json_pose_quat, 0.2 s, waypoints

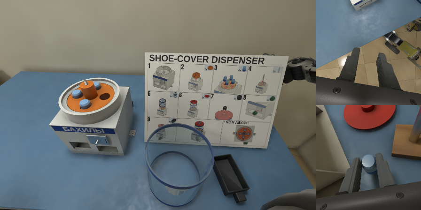R 465 -508 72, 51 58 -64, 75 -67 -1, 25. L 340 217 332, 8 -15 -98, -89 -46 0, 30. Base. Head -20 44. Camera 117 -28 457, 67 -25 -70, -34 -94 0
{"right": {"position": [0.465, -0.508, 0.072], "rotation": [0.179, -0.827, -0.367, -0.385], "gripper": 0.025}, "left": {"position": [0.340, 0.217, 0.332], "rotation": [0.044, 0.850, -0.520, 0.075], "gripper": 0.030}, "base": [0.000, 0.000, 0.000], "head": [-0.350, 0.769]}

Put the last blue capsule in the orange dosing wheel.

{"right": {"position": [0.471, -0.501, 0.120], "rotation": [0.224, -0.808, -0.402, -0.369], "gripper": 0.015}, "left": {"position": [0.340, 0.218, 0.332]}}
